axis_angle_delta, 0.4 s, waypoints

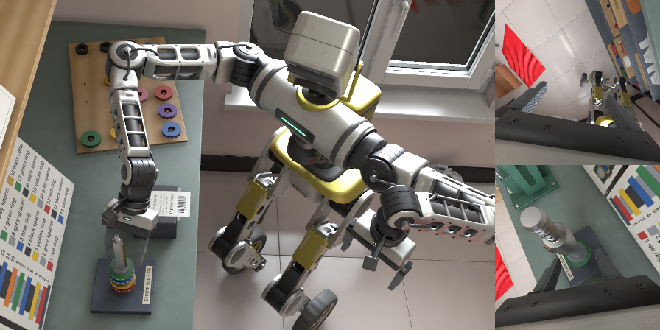R 556 -90 123, 46 24 -86, 46 -89 0, 63. L 261 338 285, 0 0 -100, 0 -100 0, 110. Base. Camera 917 488 1323, -50 -37 -78, -69 72 9

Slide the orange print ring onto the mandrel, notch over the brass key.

right position: -11.0 -9.4 0.9; rotation: 0.00 0.06 1.00 5.4; gripper: 6.5
left position: 0.0 0.0 0.0
base: 0.0 0.0 0.0
